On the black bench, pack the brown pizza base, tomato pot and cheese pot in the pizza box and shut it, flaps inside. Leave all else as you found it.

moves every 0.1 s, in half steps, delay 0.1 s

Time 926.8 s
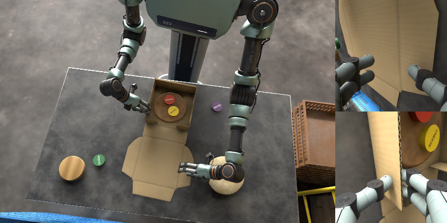C568 R480777364558580486578441482000t500494644i512509647m488511646e466739449 L527779293430570512566570475044t500531646i512470647m488470647e581722363

R484498511
R494496504
R499496502500500500500
hold
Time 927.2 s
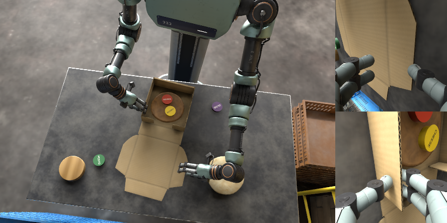C568 R476778365558580484577440478000t500494644i512509647m488510646e461738452 L527779293430570512566570475044t500531646i512470647m488470647e581722363

hold
R501488507493500501500
R503476512486500503500
R504468517481500503500
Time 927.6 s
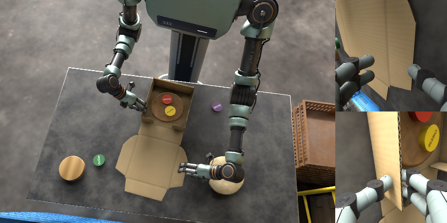C568 R477777365557580483577440479000t500494644i512509647m488510646e461738453 L527779293430570512566570475044t500531646i512470647m488470647e581722363

R504468515481500503500
R503468514481500503500
R503472512483500504500 L498498504
L488498508
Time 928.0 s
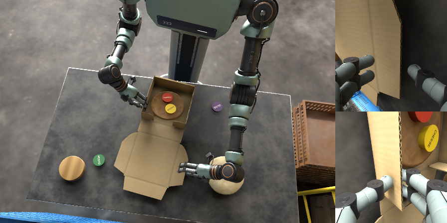C568 R477771368555579473579441486000t500494644i512509647m488510646e460737461 L527779293430570512566570475044t500531646i512470647m488470647e581722363

R503492503496500500500 L475498513
L469498515
R500500500499500497500t500516492i500480490m500483491 L470498513500498500500
R499510497506500496500
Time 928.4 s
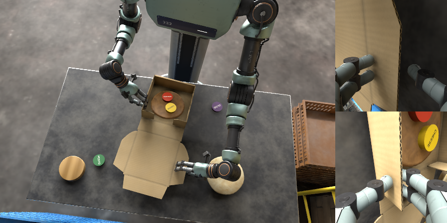C568 R477769369553579469580441489000t500494644i512509647m488511646e461736464 L523779295430570512566570475044t500531646i512470647m488470647e579724365

R497518492513500495500 L493498506
R498524488518500495500
R498526488518498495500
R498526490518500495500
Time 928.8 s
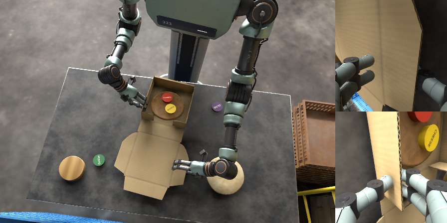C568 R477772367556579475579440485000t500494644i512509647m488510646e461737459 L521779296430570511567570475044t500531646i512470647m488470647e578724366

R497522492515500496500
R498514495510500498500
hold
hold
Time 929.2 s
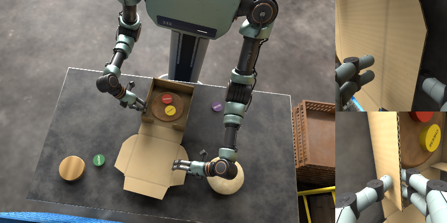C568 R476777365558580484577440479000t500494644i512509647m488510646e461738452 L521779296430570511567570475044t500531646i512470647m488470647e578724366

R501498503
hold
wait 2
R501500503
Lt500499499
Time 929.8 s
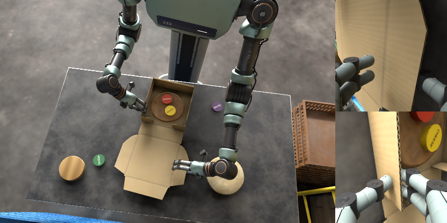C568 R476777365558580484577440478000t500494644i512509647m488510646e461738452 L521779296430570511566570475044t500531646i512470647m488470647e578724366

hold
hold
Rt500508497i500490496m500491496 Lt500501500i500508500m500508500
Rt500499500i500499500m500499500 Lt500498500i500502500m500502500
Rt500499500i500501500m500501500 Lt500491498i500506498m500506498
